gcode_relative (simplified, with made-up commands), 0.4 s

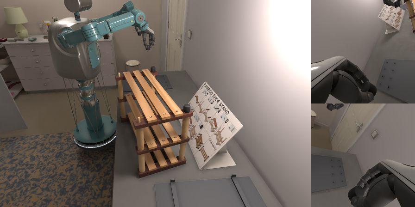R 596 -208 415, 0 -1 -100, 63 78 0, 19, tips 16 25 124, 22 62 125, 4 57 125. L 491 211 414, 0 -1 -100, -92 39 0, 19, tips 14 -29 124, 21 -64 126, 4 -62 125. Base. Camera 678 -1453 767, -2 83 -55, 100 3 0

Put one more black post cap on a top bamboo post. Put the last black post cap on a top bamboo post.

T1 G91 G1 X0.0 Y0.0 Z0.0 A0.0 B0.0 C0.0 S4.0
T2 G91 G1 X0.0 Y0.0 Z0.0 A0.0 B0.0 C0.0 S4.8
M100 (base) -1.1 -12.9 0.1
